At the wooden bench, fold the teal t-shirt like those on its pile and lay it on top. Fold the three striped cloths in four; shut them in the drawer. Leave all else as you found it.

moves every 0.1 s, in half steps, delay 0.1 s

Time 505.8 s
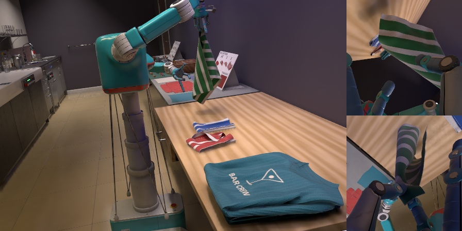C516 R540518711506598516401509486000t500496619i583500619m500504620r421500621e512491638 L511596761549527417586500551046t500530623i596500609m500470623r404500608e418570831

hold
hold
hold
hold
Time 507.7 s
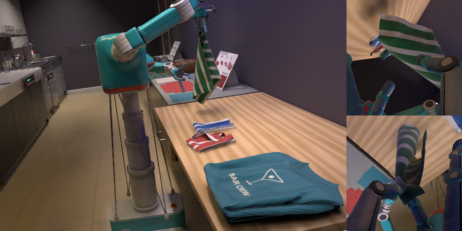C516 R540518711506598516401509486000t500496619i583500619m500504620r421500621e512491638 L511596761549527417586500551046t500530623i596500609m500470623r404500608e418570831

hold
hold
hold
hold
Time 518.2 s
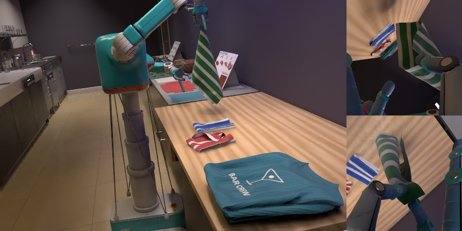C516 R540514713506599516599491514000t500496619i583500619m500504620r421500621e505479642 L511596761549527417586500551046t500530623i596500609m500470623r404500608e418570831

hold
hold
hold
hold
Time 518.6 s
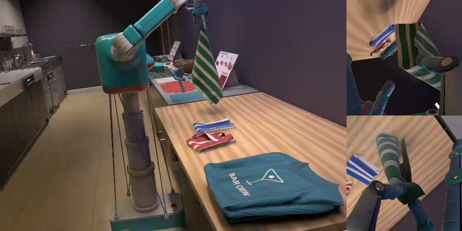C516 R540514713506599516599491514000t500496619i583500619m500504620r421500621e505479642 L511596761549527417586500551046t500530623i596500609m500470623r404500608e418570831

hold
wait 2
L499498497497498505500
L499498497492496511500e498508495
L499498497489494517500e496514491
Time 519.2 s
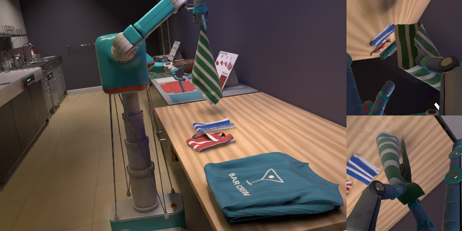C516 R540514713506599516599491514000t500496619i583500619m500504620r421500621e505479642 L511596761549527417586501551046t500530623i596500609m500470623r404500608e418570832

L500498496486492522500
L499498493484490526500
L498498495482490526500
L498498495482490526500
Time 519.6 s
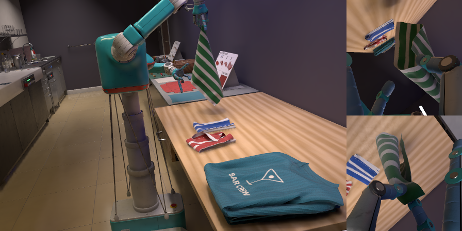C516 R540514713506599516599491514000t500496619i583500619m500504620r421500621e505479642 L511596760550527417581520555046t500530623i596500609m500470623r404500608e418571831

L498498495484490526500t500499500m500502499
L499498493484490526500m500501500
L499498493482490526500
L499498493482490526500
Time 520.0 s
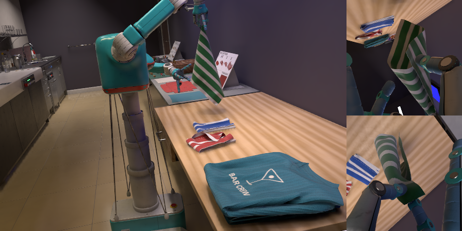C516 R540514713506599516599491514000t500496619i583500619m500504620r421500621e505479642 L511596759551525418570543557045t500529623i596500609m500471623r404500608e419570832

L500498496484490526500
L500498496484490526500
L499498493482490525500e510486507
L499498493482490526500
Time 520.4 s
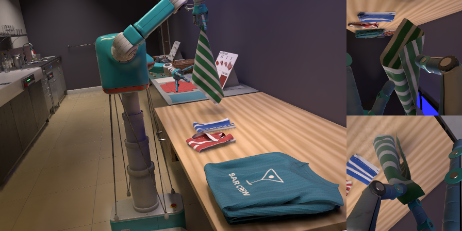C516 R540514713506599516599491514000t500496619i583500619m500504620r421500621e505479642 L511596757553525419555563555045t500529623i596500609m500471623r404500608e420568833

L499498493483490527500
L499498493484490526500
L499498493482490525500
L499498493482490526500
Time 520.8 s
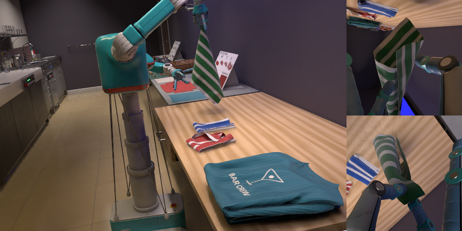C516 R540514713506599516599491514000t500496619i583500619m500504620r421500621e505479641 L512596756554525419539577550044t500529623i596500609m500471623r404500608e423565835

L499498493482490525500
L501498494482490525500
L499498493480490525500
L499498493481490524500
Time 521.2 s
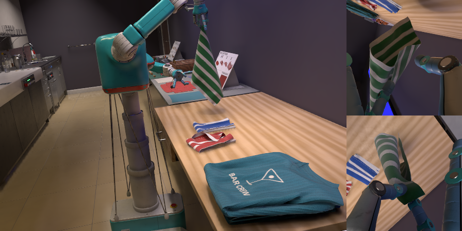C516 R540514713506599516599491514000t500496619i583500619m500504620r421500621e505479642 L512596754556524420520589540044t500529623i596500609m500471623r404500608e424564835

L499498493481490524500
L501498494481490524500
L499498493481490524500m500501500
L500500491481490524500
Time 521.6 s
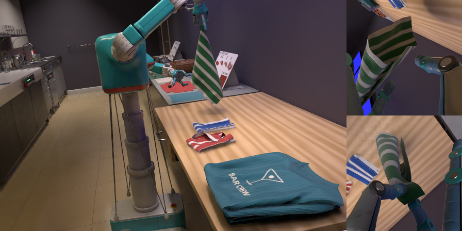C516 R540514713506599516599491514000t500496619i583500619m500504620r421500621e505479641 L512597753558522421497597525044t500529623i596500609m500471623r404500608e425564835

L500500491481490524500
L499498493480490525500
L499498493480492525500e502508496
L502498492481490524500
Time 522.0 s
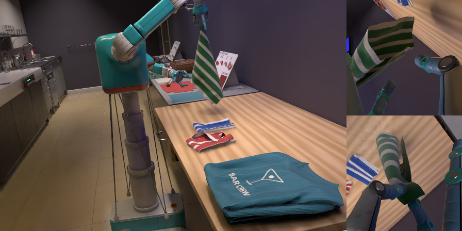C516 R540514713506599516599491514000t500496619i583500619m500504620r421500621e505479641 L513597751560521423477597509044t500529623i596500609m500472623r404500608e426564835

L500498491481490524500m500501500
L500498491481490524500t500499500m500501500
L499500493481490524500m500500499
L499498493481490524500m500499500
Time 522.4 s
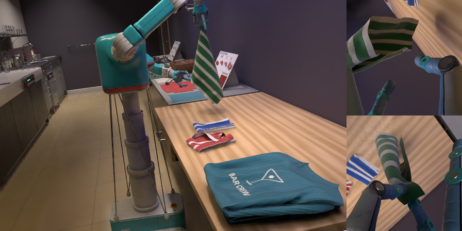C516 R540514713506599516599491514000t500496619i583500619m500504620r421500621e505479642 L513597749561521424462592495043t500529623i596500609m500472623r404500608e427565835

L500498491481490524500m500499500
L502498492481490524500
L500500491479492523500m500501500
L500498491477492522500
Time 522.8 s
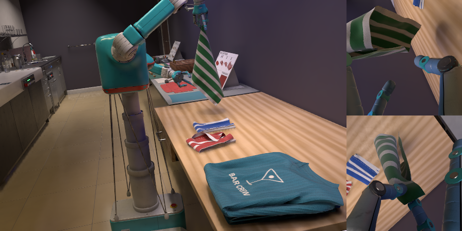C516 R540514713506599516599491514000t500496619i583500619m500504620r421500621e505479642 L513597748563521425447582478043t500528623i596500609m500472623r404500608e429565835

L500498491477490522500
L500498491479490523500
L500500491479492523500
L500498491477492522500
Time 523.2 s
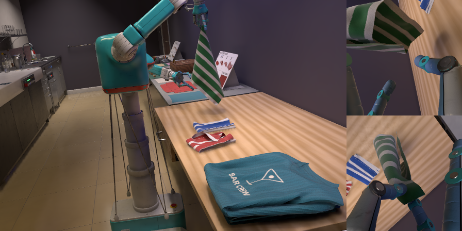C516 R540514713506599516599491514000t500496619i583500619m500504620r421500621e505479642 L514597746565519427437567461042t500528623i596500609m500473623r404500608e429567834

L502500492477492522500
L502500492479492523500t500499500e506504497
L500498491479490523500e508502497
L500498491477490522500e506504497
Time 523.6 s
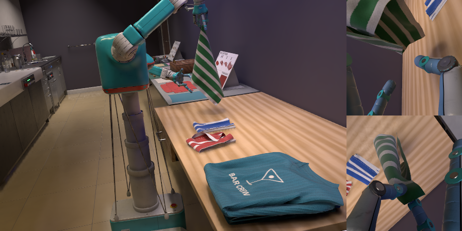C516 R540514713506599516599491514000t500496619i583500619m500504620r421500621e505479642 L515598744567518428429545446041t500528623i596500609m500473623r404500608e430569832

L500498491476492524500e506506497
L502498492476492524500e506508497
L502500492479490523500m500501500e506508497
L502500492480492521500m500500501e506504497
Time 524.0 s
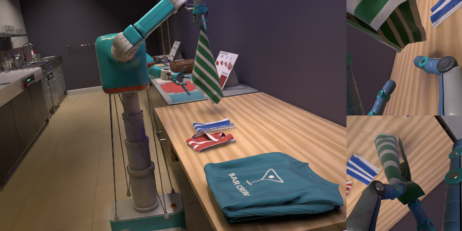C516 R540514713506599516599491514000t500496619i583500619m500504620r421500621e505479642 L515598742568518429427522435041t500527623i596500609m500473623r404500608e431571832

L501498494482494517500e506502497
L500498496486494513500
L500498496491496509500m500500499
L499498497495498504500m500500499
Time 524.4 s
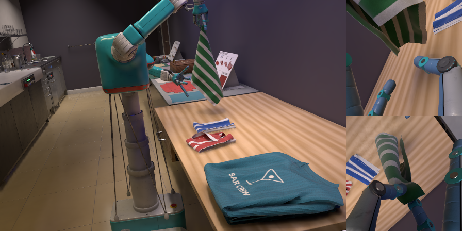C516 R540514713506599516599491514000t500496619i583500619m500504620r421500621e505479642 L516598741570517431429503429041t500527623i596500609m500473624r404500608e433571831

hold
hold
hold
hold
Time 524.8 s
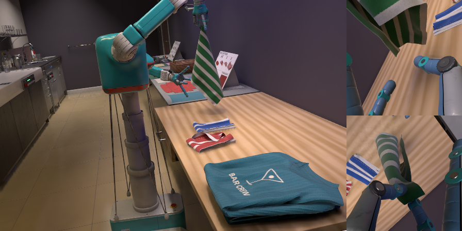C516 R540514713506599516599491514000t500496619i583500619m500504620r421500621e505479642 L516598740570517431430500429041t500527623i596500609m500473623r404500608e433572831

hold
hold
hold
hold
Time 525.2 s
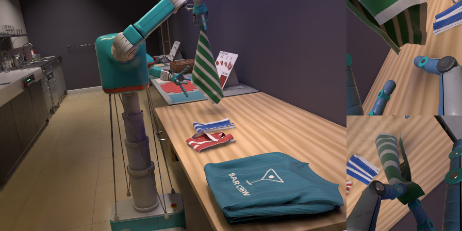C516 R540514713506599516599491514000t500496619i583500619m500504620r421500621e505479642 L516598740570517431430500429041t500527623i596500609m500473623r404500608e433572831

hold
hold
hold
hold
hold
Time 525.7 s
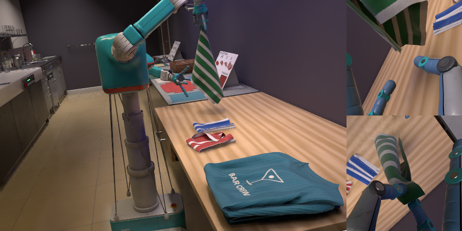C516 R540514713506599516599491514000t500496619i583500619m500504620r421500621e505479642 L516598740570517431430500429041t500527623i596500609m500473623r404500608e433572831

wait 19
L500496496500496500500
L500494491500492500500
L501490485500490500500t500496499i499500501m500506498r501500501
L503490481500486500500t500501500i500500499m500499500r501500500
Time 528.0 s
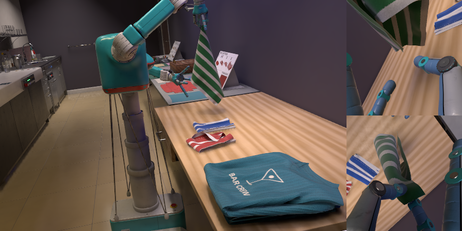C516 R540514713506599516599491514000t500496619i583500619m500504620r421500621e505479642 L516598740572517432431500427041t500527623i596500609m500473623r404500608e434572831

L504490480500484500500t500497499i499500500m500504499
L504488480500484500500t500501501i501500499m500498501r499500499
L503488481500486500500t500497499i501500499m500504499r499500499
L503490481500486500500t500501501i503500497m500498501r497500497
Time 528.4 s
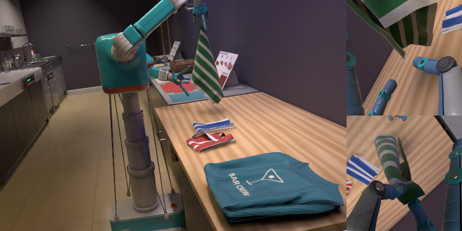C516 R540514713506599516599491514000t500496619i583500619m500504620r421500621e505479642 L517596735579517441441500420036t500525622i593500611m500475622r407500611e438575828

L501492485500488500500i503500497m500499501r497500497
L500494491
L499496497500496500500i502500498
hold
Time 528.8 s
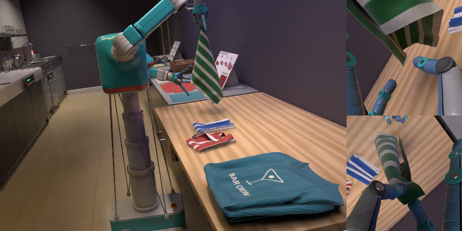C516 R540514713506599516599491514000t500496619i583500619m500504620r421500621e505479642 L518595732584517448447500415038t500526623i593500611m500474623r407500611e440579824

hold
Li502500498
Li502500498
hold
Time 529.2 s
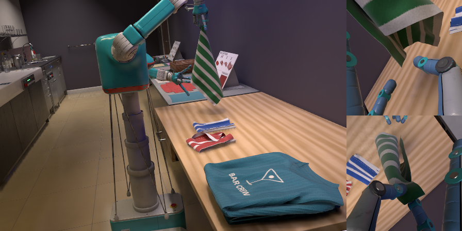C516 R540514713506599516599491514000t500496619i583500619m500504620r421500621e505479642 L518595732584517449448500415039t500526623i592500612m500474623r407500611e440580824

Li502500498
Li502500498
hold
hold
Li504500497
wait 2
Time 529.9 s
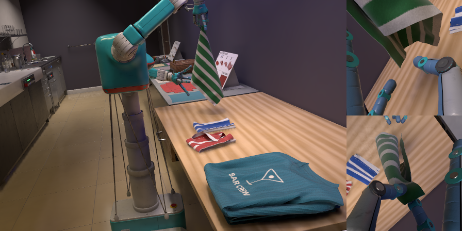C516 R540514713506599516599491514000t500496619i583500619m500504620r421500621e505479642 L518595732584517449448500415039t500526623i590500614m500474623r407500611e440580824

Li503500497
Li503500497
Li503500497
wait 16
L505496496
L512494490499500497500t500498499m500502499r497500497
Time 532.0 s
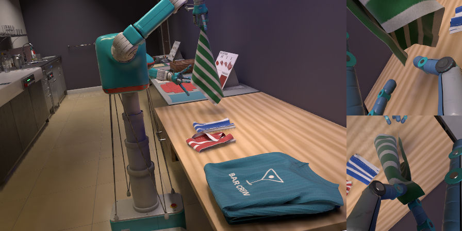C516 R540514713506599516599491514000t500496619i583500619m500504620r421500621e505479642 L518595732584517449448500415039t500526623i593500611m500474623r407500611e440580824

L522492484497500494500t500499500m500501500
L527490483495500493500t500499500
L528490481497500494500t500496499i502500498m500506498r498500498
L526490480497500494500t500499500i503500497m500501500r497500497
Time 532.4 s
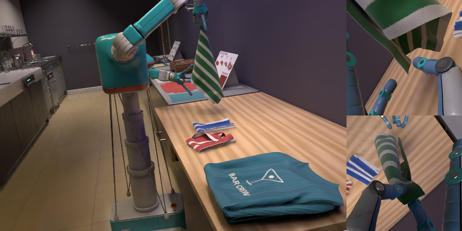C516 R540514713506599516599491514000t500496619i583500619m500504620r421500621e505479642 L523594730585513449448500415037t500525623i593500611m500475623r407500611e443582821

L519492485497500494500i502500498r498500498
L511492492i502500498r498500498
L505496496r496500496
Li502500498
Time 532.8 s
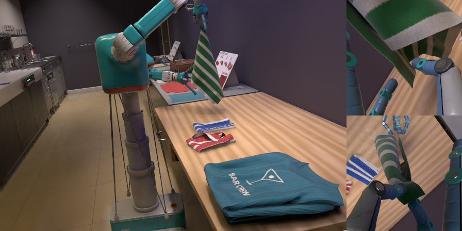C516 R540514713506599516599491514000t500496619i583500619m500504620r421500621e505479642 L527592727585509448448500415034t500524623i592500612m500477623r408500612e446585817

Li502500498
Li502500498
Lt500497500i505500496m500503500
Lt500495498i505500496m500507497r497500497
Lt500498500i505500495m500502500r496500496
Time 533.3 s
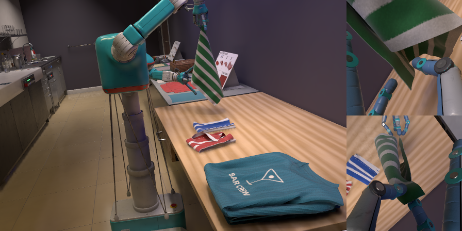C516 R540514713506599516599491514000t500496619i583500619m500504620r421500621e505479642 L528592726585509448448500415033t500523623i591500613m500477623r408500612e447585817

Lt500495498i502500498m500508497r497500497
Lt500499501i502500498m500500501r496500496
Lt500497499i502500498m500505499r496500497
L500496500t500489495i500500499m500515493r498500499
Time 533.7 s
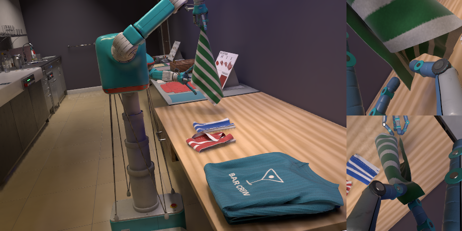C516 R540514713506599516599491514000t500496619i583500619m500504620r421500621e505479642 L528592726585509448448500415022t500518622i593500611m500483621r408500612e447585817

Lt500499500i503500498m500502500r496500497
Lt500494498i501500499m500509496r500500499
L498498499t500506504i504500496m500491505r498500498
Lt500502503m500495504r498500498
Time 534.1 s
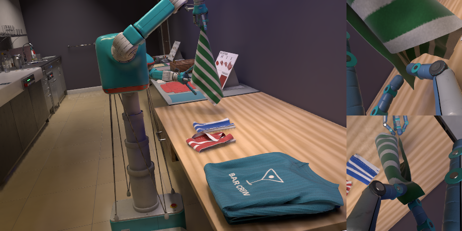C516 R540514713506599516599491514000t500496619i583500619m500504620r421500621e505479642 L528592726585509448448500415011t500514621i593500612m500490619r406500610e447585817

Lt500501501m500499502r499500499
Lt500498501m500500502r499500499
Lt500495498m500506497r500500501
Lt500488494i501500499m500515491r503500503
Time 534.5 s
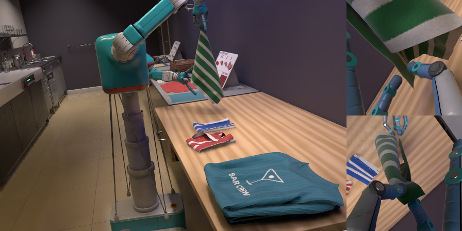C516 R540514713506599516599491514000t500496619i583500619m500504620r421500621e505479642 L528592726585509448448500415015t500515623i592500612m500487622r405500609e447585817

Lt500498499i504500497m500503499r500500501
Lt500495498i502500498m500507497r502500501
Lt500493496i499500500m500511494r503500502
Lt500502502i503500497m500497502r498500498
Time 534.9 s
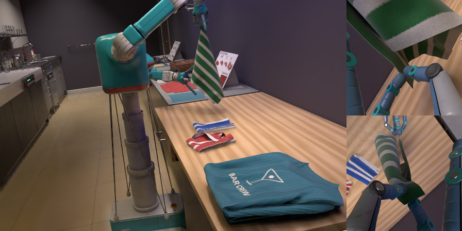C516 R540514713506599516599491514000t500496619i583500619m500504620r421500621e505479642 L528592726585509448448500415001t500508620i593500612m500494619r406500611e447585817

Lt500502502i501500499m500498502r503500503
Lt500505503i506500495m500493504r497500497
Lt500498499i505500496m500503499r500500501
Lt500499500i506500495m500500501r498500498
